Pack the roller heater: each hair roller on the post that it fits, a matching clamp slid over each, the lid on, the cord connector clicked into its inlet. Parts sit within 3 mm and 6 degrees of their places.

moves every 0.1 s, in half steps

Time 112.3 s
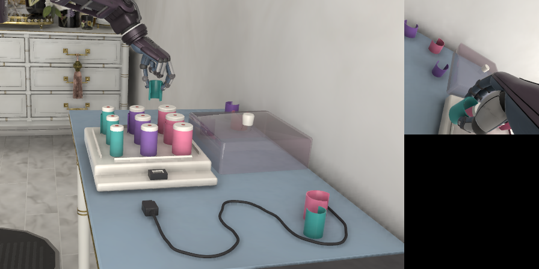C518 R475570564500600500599500484027t513519604i520558605m505558605r492535547l482535543e404509523

R445474387500510500500
R444478389500510500500e394520459
R445482387500510500500e394526468
R449488395499508501500e405528476
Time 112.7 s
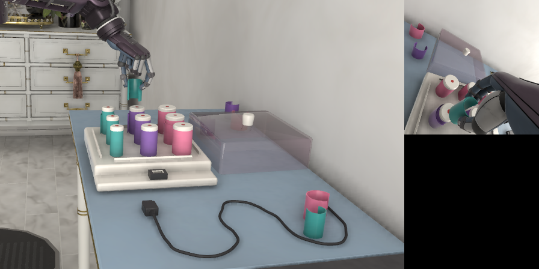C518 R465566543500600500598500478027t513519604i520558605m505558605r492535547l482535543e383512515

R451496403499508501500
R462508426499506501500
R472518447
R486520470
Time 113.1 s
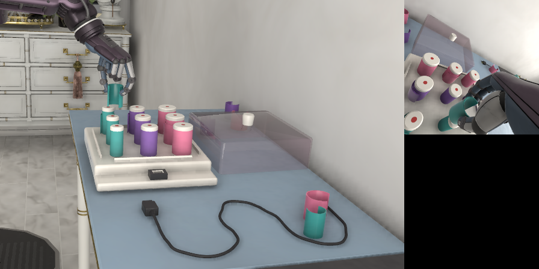C518 R458566528500600500597500475027t513519604i520558605m505558605r492535547l482535543e371515512

hold
hold
hold
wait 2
R503508503
